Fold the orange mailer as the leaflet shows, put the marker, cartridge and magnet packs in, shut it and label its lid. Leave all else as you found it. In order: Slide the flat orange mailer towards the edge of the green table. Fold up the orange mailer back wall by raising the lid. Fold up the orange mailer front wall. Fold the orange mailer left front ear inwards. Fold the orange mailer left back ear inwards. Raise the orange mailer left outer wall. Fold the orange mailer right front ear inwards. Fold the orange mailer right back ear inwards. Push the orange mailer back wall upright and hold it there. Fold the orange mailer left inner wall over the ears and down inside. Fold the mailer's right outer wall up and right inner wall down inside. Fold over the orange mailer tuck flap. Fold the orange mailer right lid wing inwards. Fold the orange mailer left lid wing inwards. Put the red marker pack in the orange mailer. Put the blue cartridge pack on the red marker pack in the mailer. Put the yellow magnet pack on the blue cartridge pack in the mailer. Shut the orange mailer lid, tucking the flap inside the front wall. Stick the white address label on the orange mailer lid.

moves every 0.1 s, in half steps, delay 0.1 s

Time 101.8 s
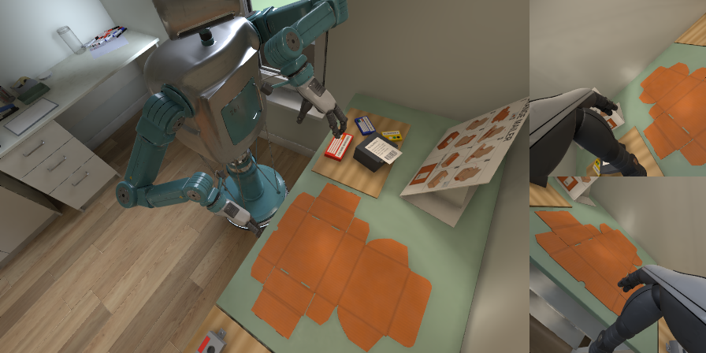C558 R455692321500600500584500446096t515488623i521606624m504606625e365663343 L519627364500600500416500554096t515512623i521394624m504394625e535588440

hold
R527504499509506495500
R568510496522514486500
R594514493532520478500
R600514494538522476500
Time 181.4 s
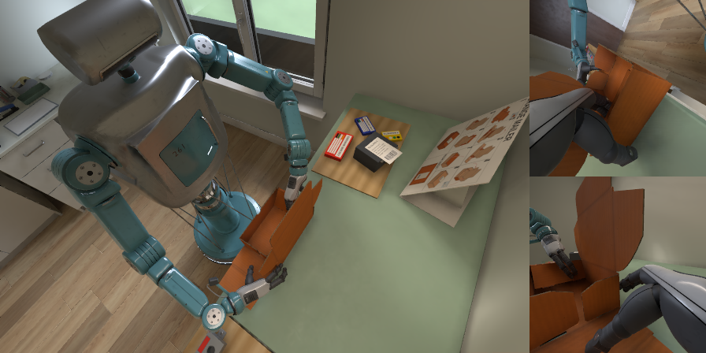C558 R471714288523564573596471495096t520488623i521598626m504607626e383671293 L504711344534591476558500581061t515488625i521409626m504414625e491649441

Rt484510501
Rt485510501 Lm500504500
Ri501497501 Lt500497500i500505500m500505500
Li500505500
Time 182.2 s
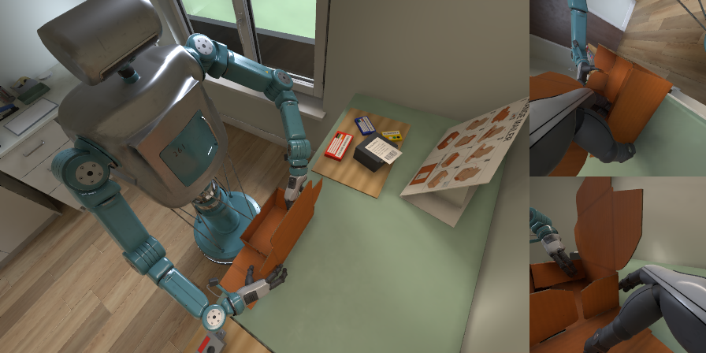C558 R471714288523564573595471495096t523489623i521598626m504607626e384670292 L504711344534591476558500581047t515481624i521416626m504421625e491649441

Rt483507500i500496501 Lt500497500i500505500m500505500
Rt483506500 L503504501t500497500i500505500m500505500
Rt484506500i500495501 L501508502499500498500t500504501i500505500m500500499
Ri500496501 L500510500498500497500i500505500m500499500
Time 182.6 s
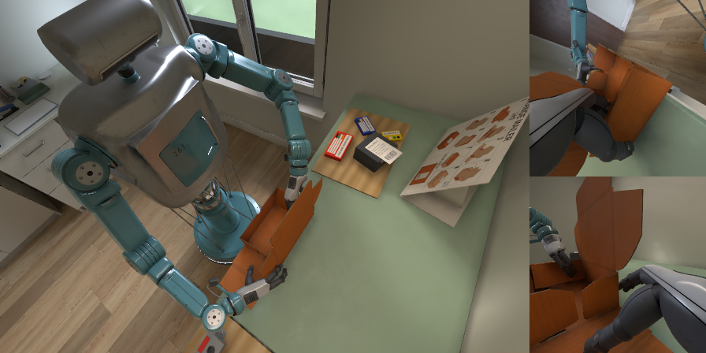C558 R471714288523564573595470495096t523489623i521598626m504607626e384670292 L504711344535591476558500581041t515478624i521420625m504424626e491649441

Rt484505500 L500510500m500498500
Rt484505499 L500512500499500498500i500504500
Ri500497500 L500514500498500497500
Rt482506499 L500514500498500497500
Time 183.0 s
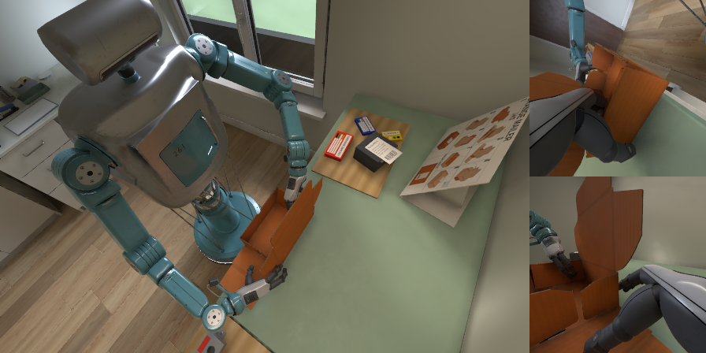C558 R471714288524564573595470495096t523488623i521598626m504607626e384670292 L504713344536590474558500581045t515483625i521423626m504423625e490650442

Rt480506499i500498500 L500512500498500497500
Rt484506500 L502510499
Rt485506500i500497501 Li501501500
Rt486505500i500496501 L502502499
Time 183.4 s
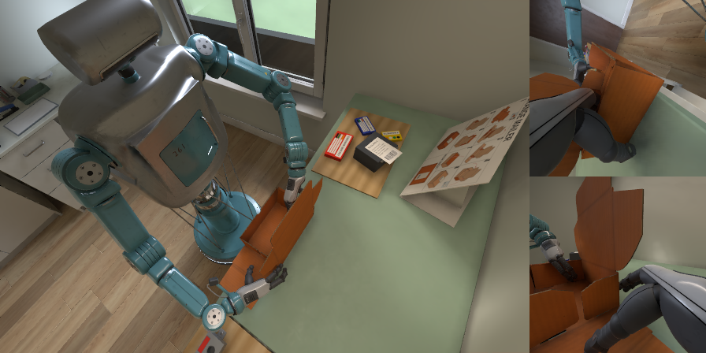C558 R471714288524564573595471495096t522489623i521598626m504607626e384671293 L504715344538588473558500581045t515483625i521424626m504422625e489651442

Rt487505500
Rt488504500 Li500500499
Rt489504500
Lt501495500i500499500m500504500
Lt501486501m500507502
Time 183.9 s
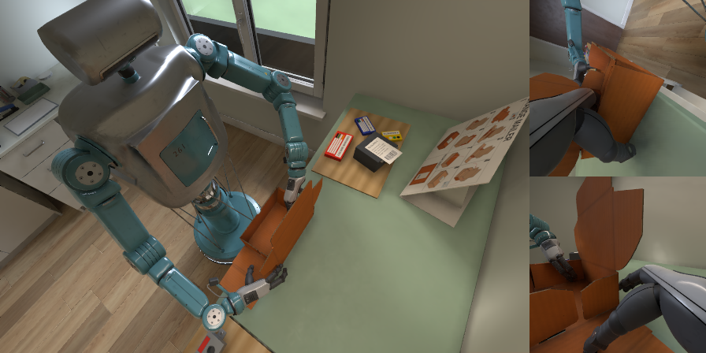C558 R471714288524564573595470495096t524489623i521597626m504607626e384671293 L504715344538588473558500581045t515483625i521423625m504422625e489651442

Lt502482499i500506501m500514496
Rt489504500i501496501 Lt502481497i501507501m500514495
Lt503479495i501514497m500512495
Lt503479495i501514497
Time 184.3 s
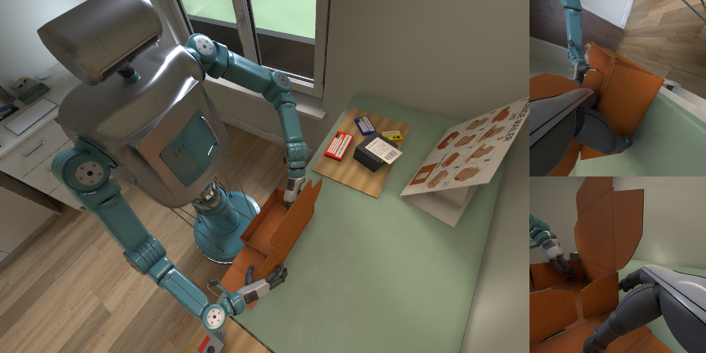C558 R471714288524564573595470495096t524489623i521597626m504607626e384671293 L504715344538589473558500581024t517468625i522426626m504430624e489651442

Ri500495501 Lt502478494i501514497
Lt501478493i500514497m500508498
Rt488504500 Lt499478492i499514496
Lt498477492
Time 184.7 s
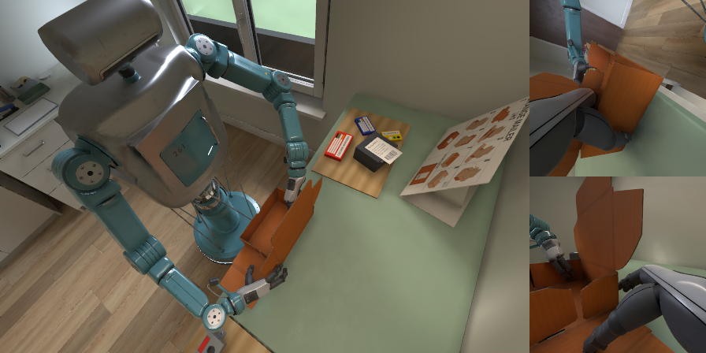C558 R471714288524564573595470495096t524489622i521597626m504607626e384671293 L505715345538589474558499582016t518463625i524431625m504433624e489651442

Ri500496501
hold
Ri500497501
Ri500497500
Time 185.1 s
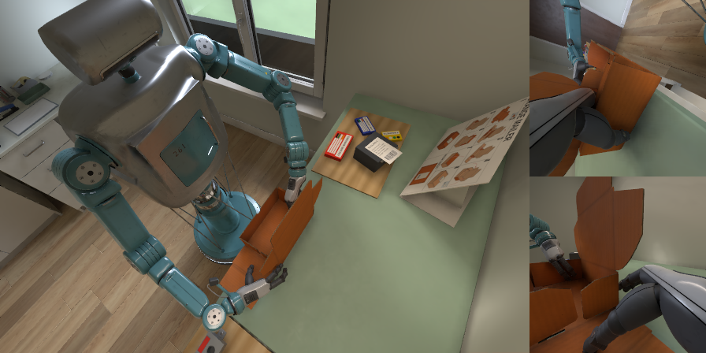C558 R471714288524564573595470495096t524489622i521597627m504607626e384671293 L505715345539589474558499582010t516460625i524434624m503435624e489651442

Ri500498500
hold
Ri500499500
Lt499495498i497499500m501498501
Lt501485494i497506499m501502500
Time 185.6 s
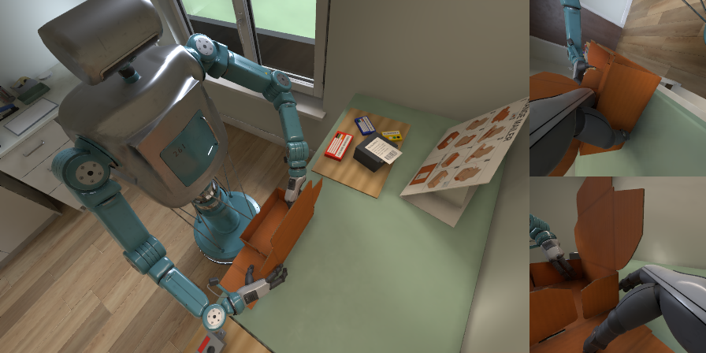C558 R471714288524564573595470495096t524489622i521598626m504607626e384671293 L505715345539589474558499582010t516460625i524435624m503435624e489651442

Ri500498501 Lt502475489i498512497m501505499
Ri500497501 Lt503470486i499515496m500507498
hold
hold
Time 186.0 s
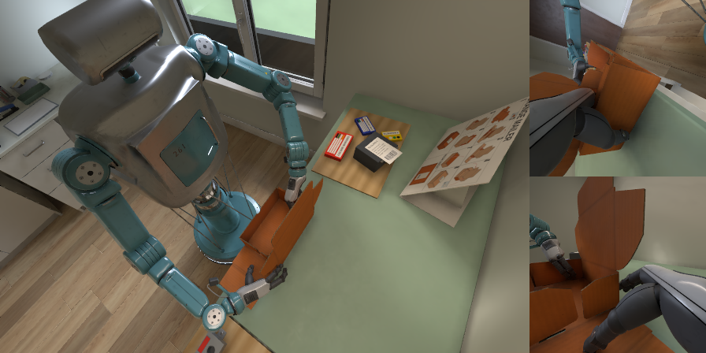C558 R471714288524564573595470495096t524489622i520598626m504607626e384671293 L505715345539588474558499582006t515459624i521438624m504437624e489651442

Ri501497500 Li499510496
Lt504474487
Ri501497501
Ri501498501
L492500491494502495500t503479491i500507498m500502499
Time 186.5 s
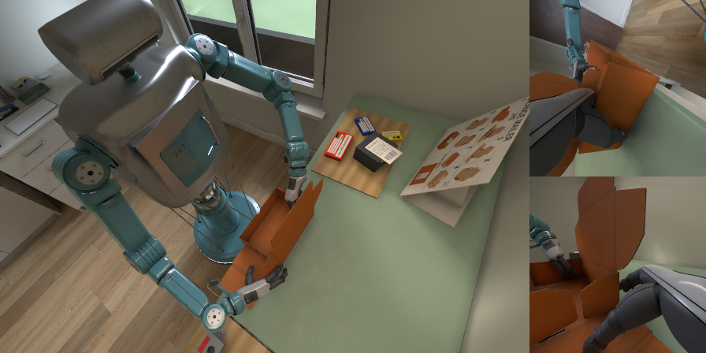C558 R471714288524564573595470495096t524488622i520597626m504607626e384671293 L505715345539588474558499582004t515457624i521439624m504438623e489651443

L492502491487502485500t502483493i500505499m500501500
L491502494481500476500t502485494i500503499m501500500
Ri501498500 L491502494479500473500t502487495i500502499
L493506493483502478500t501488495i500501499
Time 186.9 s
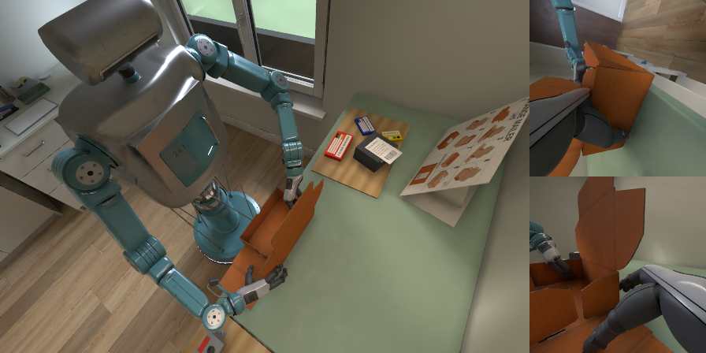C558 R471714288524564573595470495096t524488622i520597626m504607626e384671293 L505715345549581467557499582005t516458624i521438624m504437624e487653445

L491514494t498488496m499499500
Ri501496501 L491522497t496488495i500499500
L492528498t497488495i500500501
Ri501495501 L493528497m500499500
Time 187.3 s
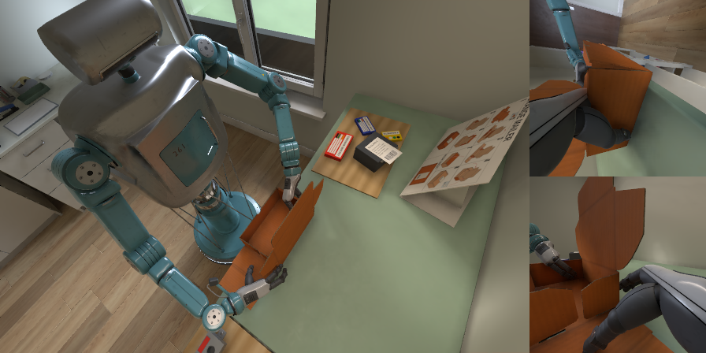C558 R471714288524564573595470495096t524488622i521598626m504607626e384670293 L505715344553577464557500582008t518460625i521438623m504436624e484655447

Ri501496501 L493526497t499488496
L494526499t499488496i500500499
Rt489504500i501496501
Li500499500
Ri502497501
R502502499500500500500 L502502499500500500500
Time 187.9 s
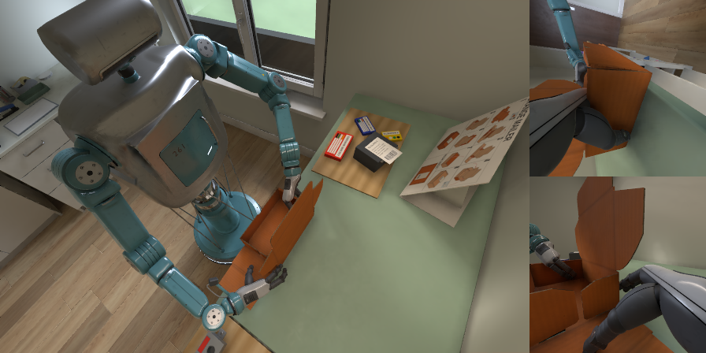C558 R471714288524564573595470495096t524488622i521597626m504607626e384671293 L505715344552577464557500582009t517461624i521438623m504436624e485655447

hold
Ri501498500
Rt491503500 Lt500490497i500502500
Ri500500499
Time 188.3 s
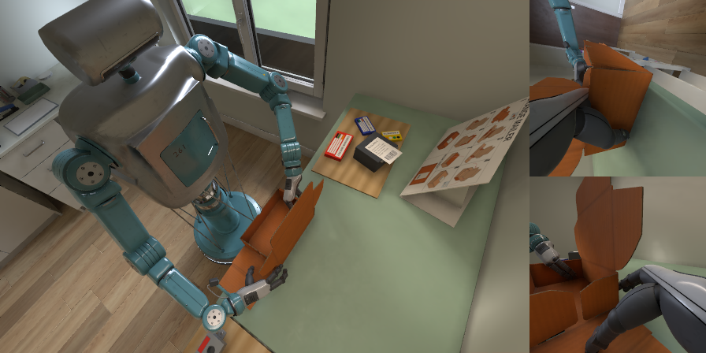C558 R471714287524564573596471495096t522490622i522596627m504607626e383671292 L506715344551579465557499582007t516459624i521437624m504436624e485655447

R499506503i500498500 L496506498495502496500i500502499
R499510506499498496500i500497501 L492516496493504493500
R497512509498498494500 L489524498490504490500i500501499
R498514511i501496501 L487524499493504490500t499489496
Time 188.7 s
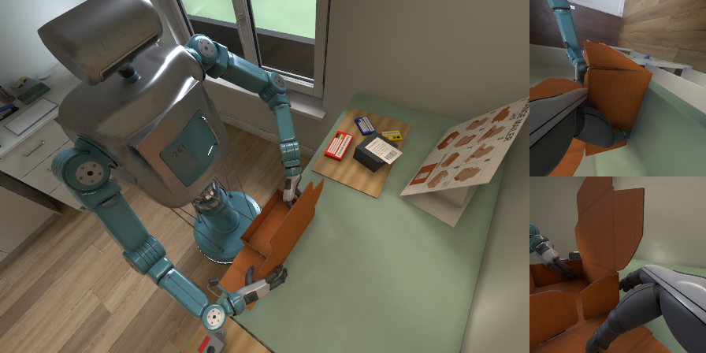C558 R471714288524564573595471495096t521490622i521597626m504607626e384670292 L506715344552577464557500582008t517460625i521438624m504436624e485655447

R500514510i501497500 L490526500i500499500
hold
R498514508499500496500i502499500
hold
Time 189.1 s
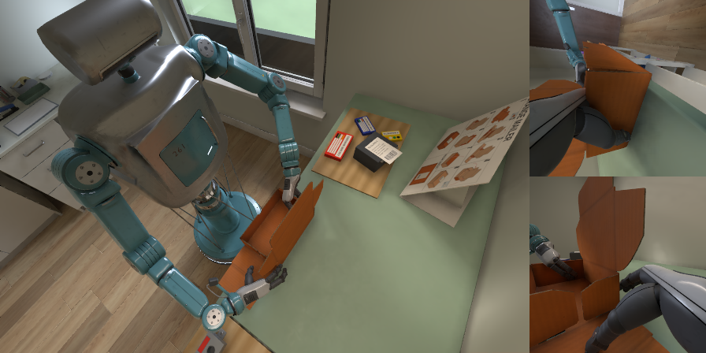C558 R471714288523565573595470496096t522489622i520596626m504607626e384670292 L505715343553576462557501582010t517462625i521438624m504436624e484656447

Ri502498501 L494524502
hold
R502502499500500500500i501497501 L502502499500500500500
Ri501496501
hold
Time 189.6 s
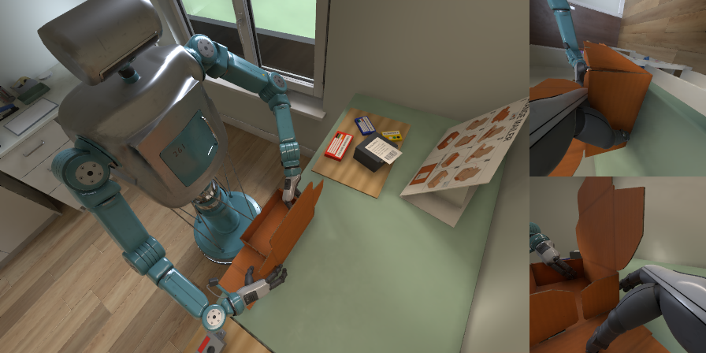C558 R471714287522565573596472496096t520491622i521597626m504607626e384670292 L505715344551578465557500582008t516460624i521437624m504436624e485655447

Li500501500
Lt500489496
Ri500498500
Rt493503500
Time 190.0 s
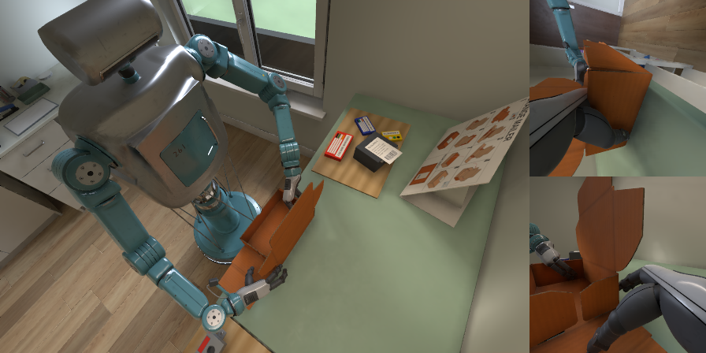C558 R471714287523565572596471496096t520490622i521596626m504607626e383670292 L506715344553577464556500583007t516459624i521438624m504436624e484655447

hold
R501506504 L496508498
R498512508499500496500 L493518500494504495500
R498516511500500493500 L489524502492506491500
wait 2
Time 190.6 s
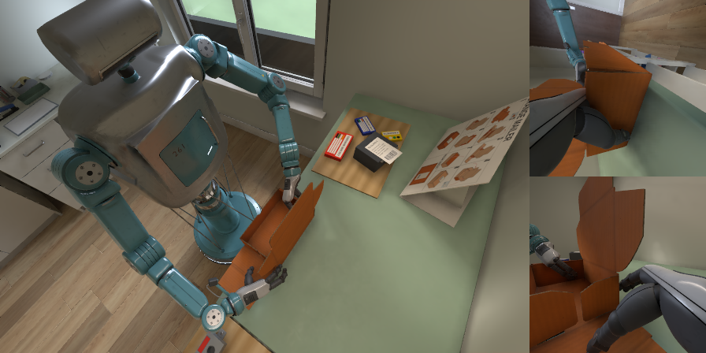C558 R470714288524565572595470496096t521489622i520595626m504607626e384670292 L505715343554575462557501582009t517461625i521438624m504436624e484656447

hold
R500514510i501498501 L492524503
hold
hold
R502502499500500500500 L502502499500500500500
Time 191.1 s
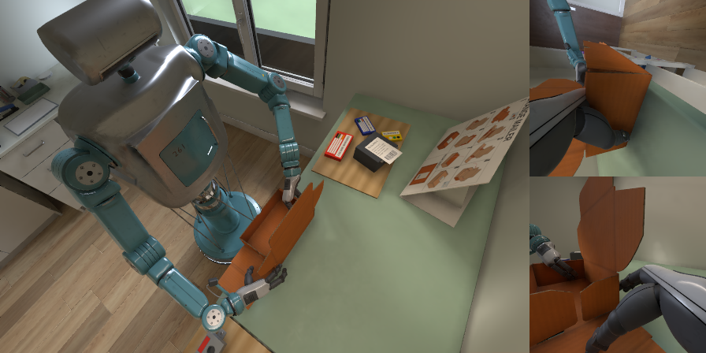C558 R470714288523565572595470496096t521490622i521595627m504607626e384670292 L505715343552576462557501582009t516461625i521438624m504436624e485655447

hold
Ri501498500
Ri500499500 Li500501500
hold
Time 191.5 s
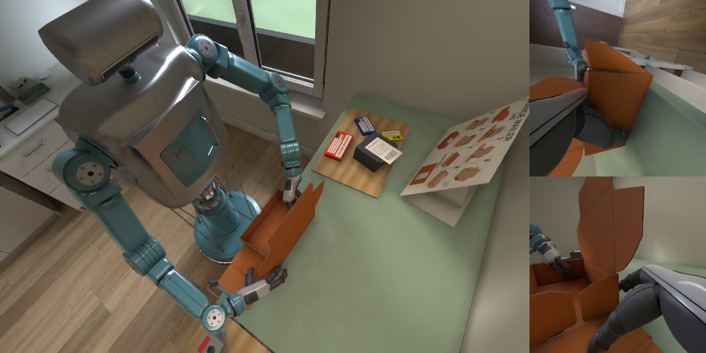C558 R471714287522565573596471496095t519491622i521595627m504607626e384670292 L505715343552578464557500582007t515459624i521438624m504436624e485655446

Ri500501500
hold
hold
R500508507499502496500 L496510501495504493500
R500514510500502493500 L492520503493504490500
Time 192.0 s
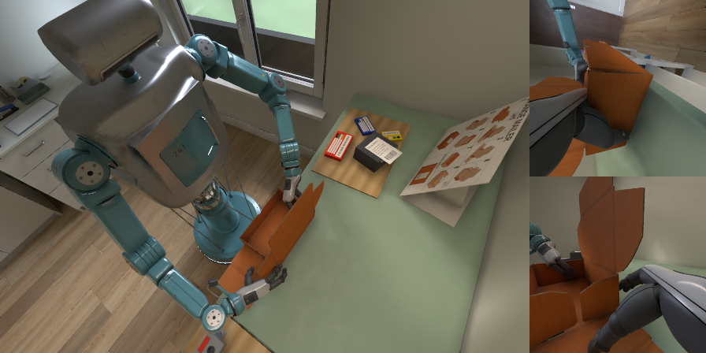C558 R470713287523565573596471496096t519490622i521596627m504607626e384670292 L506715343552577464557501582007t516459624i521438624m504436624e485655446

R499516513i500507498 L492522506494504492500
R500518510i500509498 L492524506
R500516507i500508498
Ri500504499
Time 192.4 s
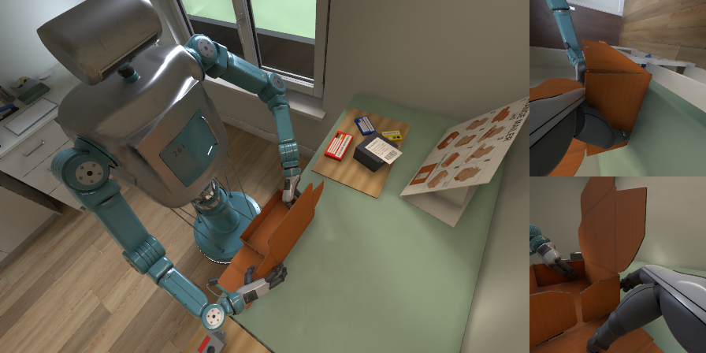C558 R471714288524565573595469496096t521492623i521602625m504607626e383671293 L505715343553576462557501582008t516460625i521438624m504436624e484656447

hold
hold
L502502499500500500500
hold
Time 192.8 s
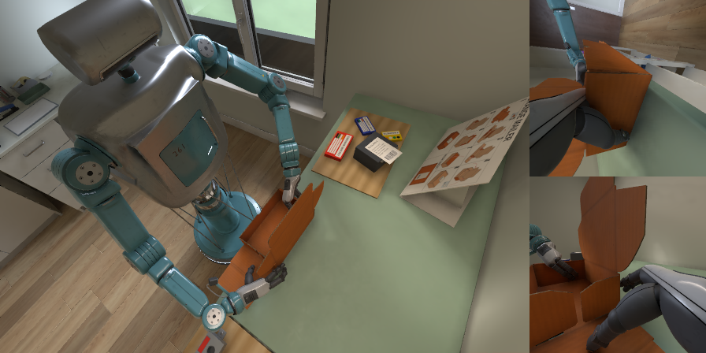C558 R471714288524564573595469496096t522493623i521606624m504607626e384671293 L505715343553577463557500582008t515460624i521438624m504436624e484656447

hold
hold
hold
L502500499500500500500
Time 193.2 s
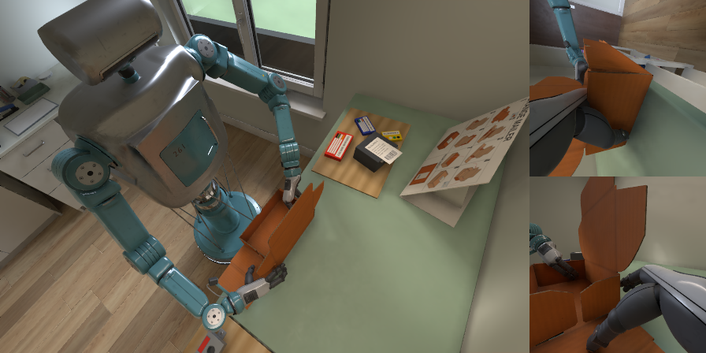C558 R471714288524565573595469496096t522493623i521606624m504607626e383671293 L506715343553577464556500583007t516459624i521438624m504436624e484655446

hold
Lm500501500
Li500502499
hold
R499508503 Lt500494498i500501500
R499498496 Lt500499500i500500501m500499500
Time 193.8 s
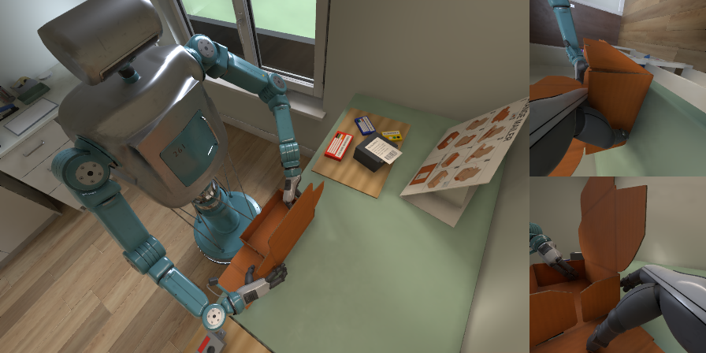C558 R471714288524564573595469496096t522493623i521606624m504607626e383671293 L506715343552578465556500583007t516459624i521438624m504436624e484655446

R499494491 Lt500501500i500499500
R500494490 L500502500t500501500i500498500m500498500
Lt500502500i500497500m500497500
Lt500502499i500497500m500496500
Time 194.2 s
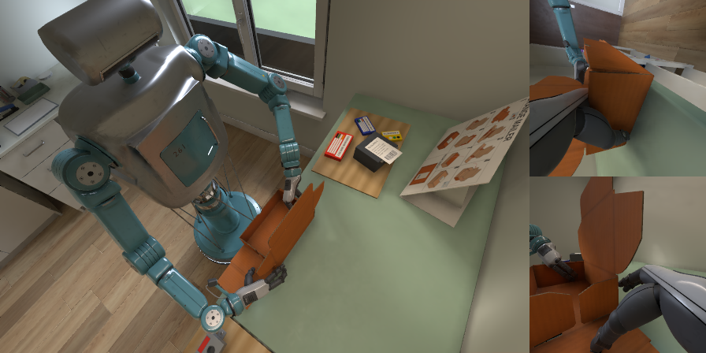C558 R471713287525564572595468496096t516493623i521606624m504607626e383671292 L506715343552577464556500583010t516461625i521436624m504435624e485655446

R500502500 Lt500512500i500491501m500491501
Rt499499500 Lt500520500i500485501m500486501
Rt497500500 Lt499523500i500481501m500483501
Lt499522499i500480500m500481500
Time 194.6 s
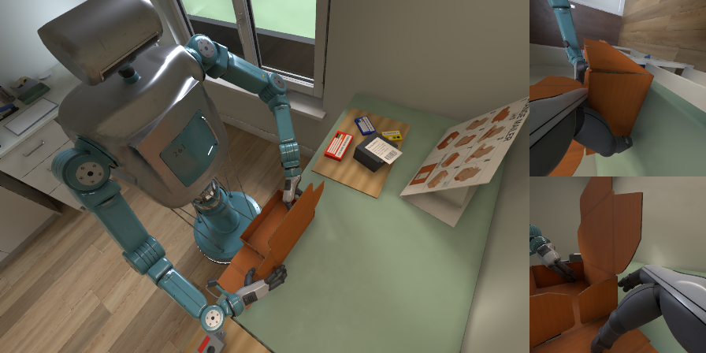C558 R471713287525564572595468495096t516493623i521606624m504607626e383671293 L506715343552577464556500583036t516475625i521424625m504423625e485655446

Rt501499500 Lt500516500i500486500m500486500
Lt500510500i500493500m500493500
Rt498499499 Li499500500m500499500
R501498497t496499499 L498504501i500503500m500503500
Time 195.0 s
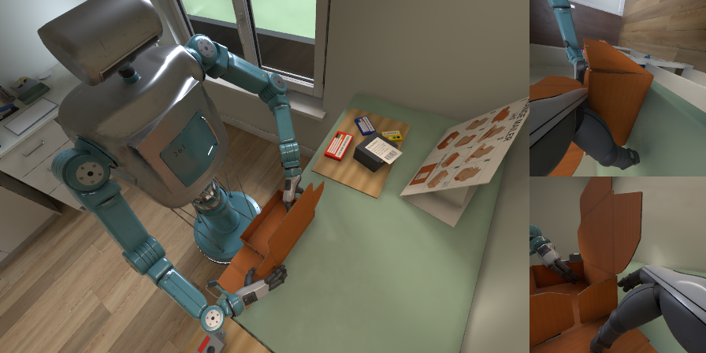C558 R471713287525564572595468496096t517493623i521606624m504607626e383671293 L506715343552577464556500583071t515494624i521407626m504407625e485655446

R500488490t497499499 L494510502i500504500m500504500
R500478483t496499500 L492514503m500504500
R502476482t504496501
R502480484t502496501
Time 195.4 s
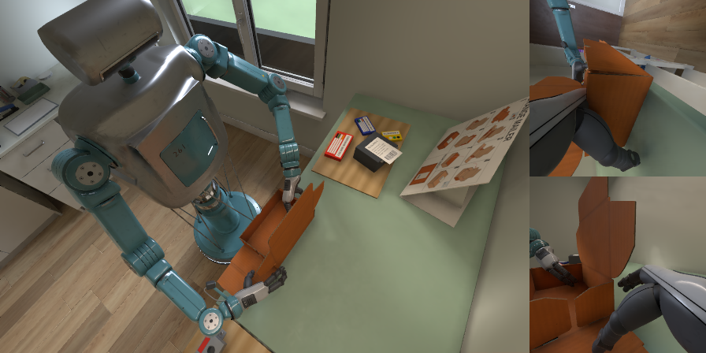C558 R471710285525564572595468495096t513492623i521606624m504607626e383670291 L505716343552578464556501583068t515495624i521411626m504411625e484656446

hold
Rt499498500 L498510504
hold
hold
Li500501500
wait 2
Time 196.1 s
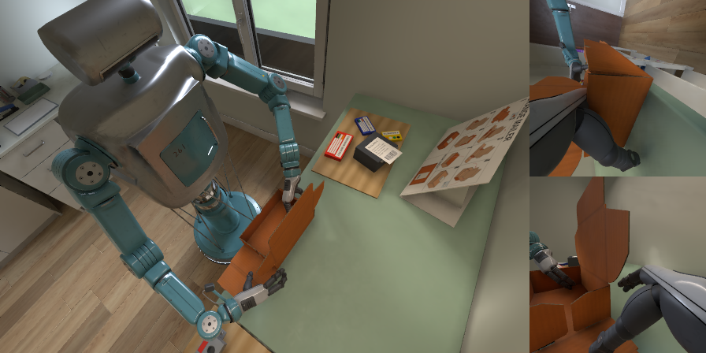C558 R471708283525564572595468495096t515488623i521606624m504607626e383669290 L505716343551578465556501583068t515495624i521412626m504412625e484655446

R499498503
hold
hold
hold
R471488476503504501500t500509501i500495501m500494499 L498470504
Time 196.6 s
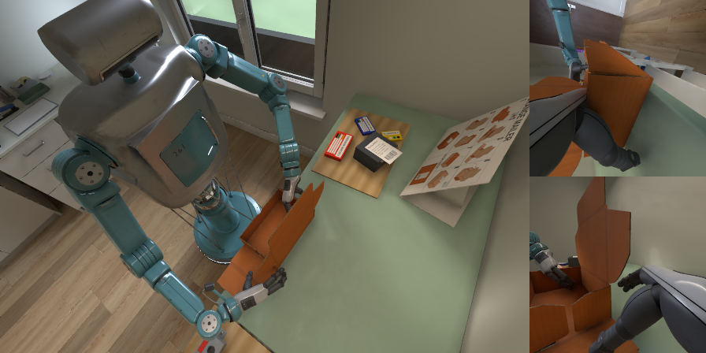C558 R471708283525564572595468495096t515488623i521606624m504607626e383670290 L505716343551578465556501583068t515495624i521412626m504412625e484655446

R445476458507510500500t500515501i500490501m500489499 L498432504
R424476477515522497500i500488501m500489500 L497406495499496503500
R419486512522534497500t500506500i500495500m500494500 L492412491502490513500
R418496536528540498500t500502500i500495500m500494500 L485432488505486521500
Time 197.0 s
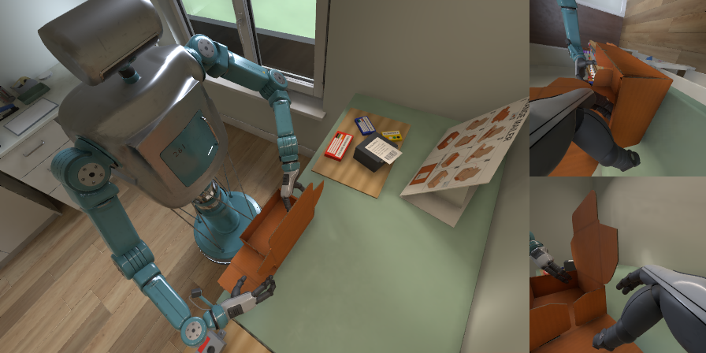C558 R461704278532560573594468486081t515501624i521596625m504597625e373670291 L504704344551579465556500583067t515495624i521412626m504412625e486653449

R422500546529542497500t500502500i501500500m500499500 L482454488506484527500
R426504551531544496500t500506500i500497500m500499500 L482472484506482530500
R430506553529542497500t500501500m500498500e415492613 L483484485506480530500
R433510555529542497500t500499500m500497500e418478604 L483488485507480529500
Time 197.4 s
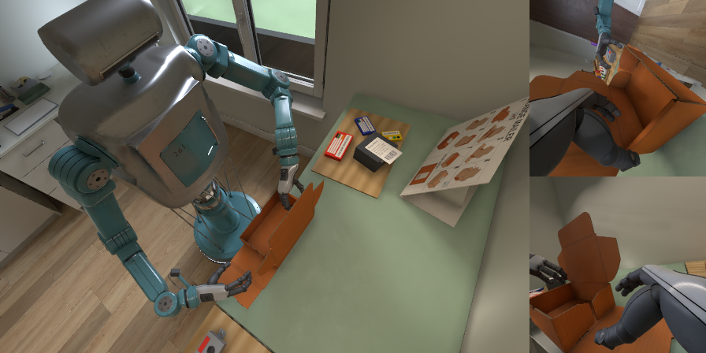C558 R446703287555545571584472453074t515504624i521593626m504594625e351674312 L500694341539588474545506589067t515495624i521412626m504412625e488652445

R436514556528542495500e427468598 L481492486509482530500
R437520557528542495500e442462600 L483496485509482530500
R441526559529540497500e459460600 L481498486509482530500
R445536562529540497500e480464598 L481500486506482530500
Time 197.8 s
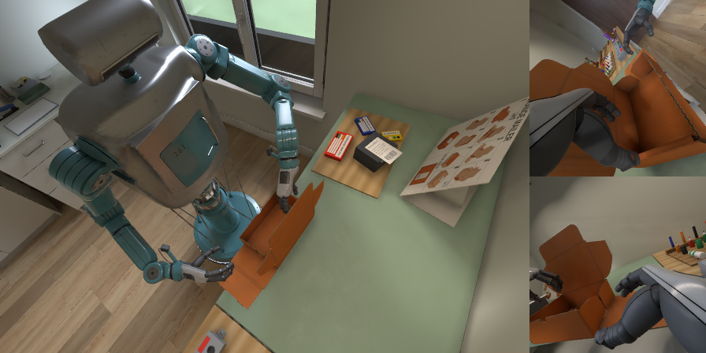C558 R433705298576529558564483425073t515504624i521591625m504591625e335668334 L496692339522596484530509595067t515495624i521412626m504412625e488653440

R452548557527538496500e498472586 L483504485506482530500
R468558541521528498500e509488549 L484508487509480530500
R483562521512516499500e514506510 L483510485507480529500
R498564504504508499500e519520478 L483520485507482529500
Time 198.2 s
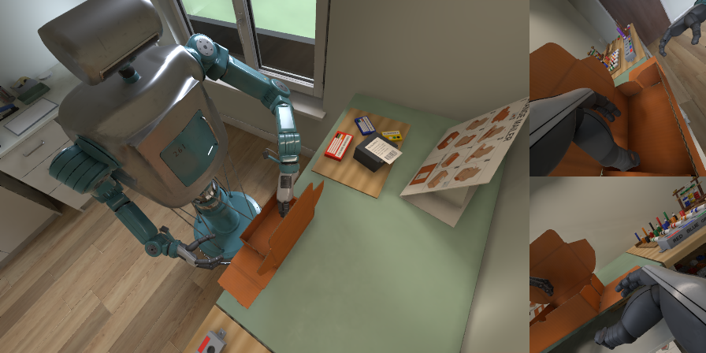C558 R423714309590519540541498409073t515503624i521591625m504591625e334662351 L491693336502600491515509599067t515495624i521412626m504412625e487655434

R507562495e526528468 L482532488506482530500
R520554484e537532465 L486556490505484525500
R534542475e540532466 L490580492505488518500
R545524467 L492594496503492512500
